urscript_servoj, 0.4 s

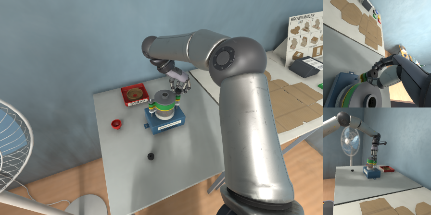R joints 130 19 24 69 -58 -97 140, 529 -273 174, 0 -1 -100, -52 -85 0, 21, tips 12 21 104, 20 54 105, 5 55 106, -8 36 47. Torso joints 629. Base. Head -22 48. Camera 124 -32 580, 62 -26 -74, -38 -92 0
servoj([2.2669, 0.3399, 0.4247, 1.2119, -1.0127, -1.6940, 2.4484])
rq_move(188)
set_thumb([0.012, 0.021, 0.104])
set_index([0.020, 0.054, 0.105])
set_middle([0.005, 0.055, 0.106])
set_ring([-0.008, 0.036, 0.047])
set_torso([0.629])
set_base([0.000, 0.000, 0.0000])
set_head([-0.3904, 0.8318])

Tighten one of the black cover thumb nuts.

servoj([2.5238, 0.5355, 0.4049, 1.7139, -1.4511, -1.2595, 1.9679])
rq_move(154)
set_thumb([0.011, 0.015, 0.105])
set_index([0.020, 0.061, 0.105])
set_middle([0.006, 0.061, 0.106])
set_ring([-0.008, 0.035, 0.049])
set_base([0.000, 0.000, -0.0002])
set_head([-0.3879, 0.8321])
